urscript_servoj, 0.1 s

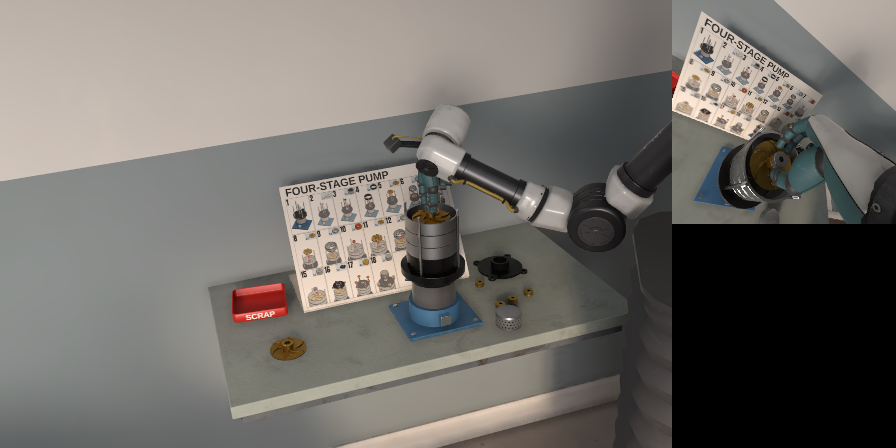R joints 28 8 88 -26 -99 59, 515 -380 280, 2 1 -100, 35 -94 0, 31, tips 15 24 124, 24 70 125, 6 70 126, -10 40 66, -22 39 60. Torso joints 446. Base. Camera 259 943 880, 30 -85 -43, -95 -29 -9
servoj([0.4970, 0.1451, 1.5414, -0.4599, -1.7270, 1.0232])
rq_move(174)
set_thumb([0.015, 0.024, 0.124])
set_index([0.024, 0.070, 0.125])
set_middle([0.006, 0.070, 0.126])
set_ring([-0.010, 0.040, 0.066])
set_little([-0.022, 0.039, 0.060])
set_torso([0.446])
set_base([0.000, 0.000, 0.0000])

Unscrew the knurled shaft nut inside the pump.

servoj([0.6378, 0.0970, 1.2892, -0.6004, -1.8940, 1.4015])
set_thumb([0.014, 0.024, 0.124])
set_middle([0.006, 0.069, 0.126])
set_little([-0.021, 0.039, 0.059])
set_base([0.000, 0.000, 0.0001])
